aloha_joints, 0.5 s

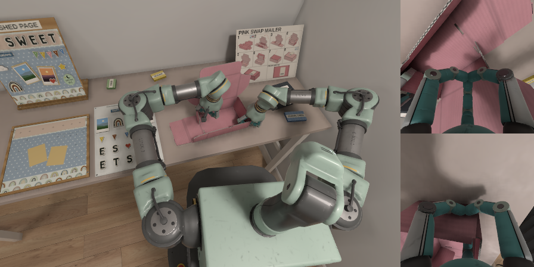R joints 102 38 -115 108 -116 74 68, 514 -170 18, 17 8 -98, -94 31 -14, 13, tips 0 -11 128, 6 -1 128, -22 14 132. L joints 90 19 -83 101 -142 116 137, 527 34 102, 26 -1 -97, -7 100 -3, 0, tips 0 9 130, 6 -2 130, -5 -2 130. Torso joints 268. Base. Camera -26 175 822, 52 -11 -85, -10 -99 7
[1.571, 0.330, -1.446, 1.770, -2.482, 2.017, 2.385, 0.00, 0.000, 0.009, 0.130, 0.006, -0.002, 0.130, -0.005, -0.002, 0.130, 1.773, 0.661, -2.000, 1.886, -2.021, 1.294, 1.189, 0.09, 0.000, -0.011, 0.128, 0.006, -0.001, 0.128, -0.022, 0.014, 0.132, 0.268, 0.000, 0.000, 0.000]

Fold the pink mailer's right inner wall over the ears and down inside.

[1.567, 0.227, -1.378, 1.607, -2.353, 1.885, 2.099, 0.00, 0.000, 0.005, 0.131, 0.002, -0.001, 0.130, -0.001, 0.000, 0.130, 1.767, 0.656, -2.004, 1.882, -2.024, 1.292, 1.188, 0.00, 0.000, -0.001, 0.122, -0.011, -0.006, 0.114, 0.000, -0.001, 0.115, 0.268, 0.000, 0.000, 0.000]
